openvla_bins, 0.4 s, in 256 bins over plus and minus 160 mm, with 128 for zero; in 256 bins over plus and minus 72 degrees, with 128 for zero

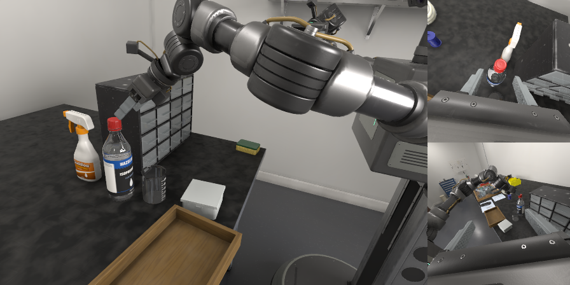R 261 -341 783, -70 47 -54, -71 -35 61, 110. L -215 -84 615, -72 53 44, 25 -39 88, 65. Camera 483, 8 -90 -42

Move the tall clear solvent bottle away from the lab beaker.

128 128 128 128 128 128 255 126 128 130 128 128 128 150
